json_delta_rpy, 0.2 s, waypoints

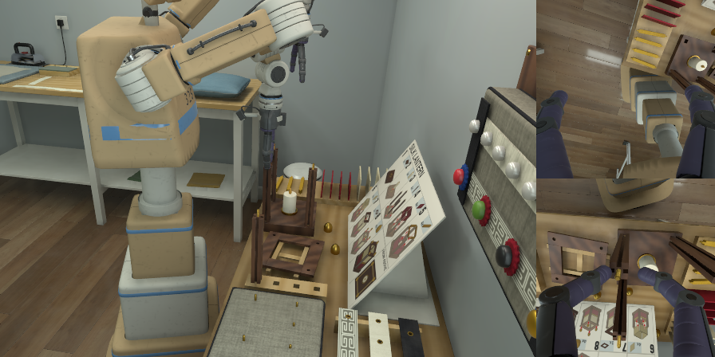R 304 -106 210, 0 -1 -100, 28 96 -1, 28, tips 0 -24 146, 0 21 146. L 434 188 380, 0 0 -100, 0 -100 0, 126, tips 0 75 146, 0 -74 147. Base. Camera 127 -1153 668, 15 89 -43, 99 -15 3

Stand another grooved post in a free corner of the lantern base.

{"right": {"position": {"x": 0.0, "y": -0.1, "z": -0.7}, "grip": 0.32, "thumb": {"thumb_x": 0.0, "thumb_y": -7.1, "thumb_z": 1.1}, "index": {"index_x": 0.0, "index_y": 5.0, "index_z": 1.0}}, "left": {"position": {"x": 0.1, "y": 0.0, "z": -0.1}}, "base": {"forward": 0.1, "left": 0.1, "turn_left": 0.0}}
